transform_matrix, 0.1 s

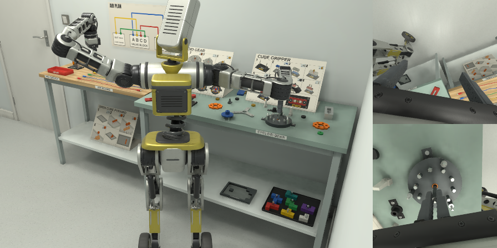R 158 -563 73, 0 0 -100, -87 49 0, 9. L 285 425 317, 0 0 -100, 91 41 0, 110. Base. Camera -1481 -48 778, 90 -1 -43, -1 -100 0
right matrix: -0.490 -0.872 -0.001 0.158 -0.872 0.490 0.000 -0.563 0.000 0.001 -1.000 0.073; gripper: 0.009
left matrix: -0.414 0.910 0.003 0.285 0.910 0.414 0.001 0.425 -0.001 0.003 -1.000 0.317; gripper: 0.110
base: 0.000 0.000 0.000

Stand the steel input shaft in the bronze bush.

right matrix: -0.490 -0.872 0.000 0.158 -0.872 0.490 -0.001 -0.563 0.001 -0.001 -1.000 0.065; gripper: 0.000
left matrix: -0.414 0.910 0.003 0.285 0.910 0.414 0.001 0.425 0.000 0.003 -1.000 0.317
